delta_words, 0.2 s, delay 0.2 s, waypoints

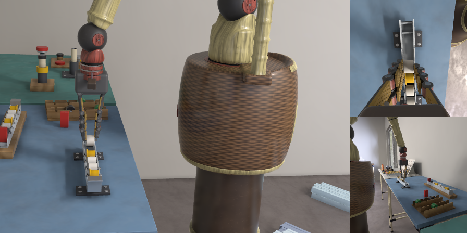R -212 561 1535, 0 100 0, 98 0 19, 23. Camera 668, 2 31 95, 100 -7 0

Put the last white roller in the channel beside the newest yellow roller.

R down 20 near 1 cw 1 close 6
